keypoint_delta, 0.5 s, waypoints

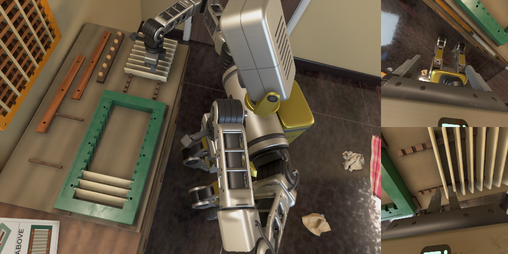R -51 841 703, 1 100 6, 19 -6 98, 18. L 134 665 271, 0 100 0, -21 0 98, 110. Base. Camera 950, 11 89 45, 99 -12 0

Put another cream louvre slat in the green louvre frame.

R500554503500499499500499499 B500500500
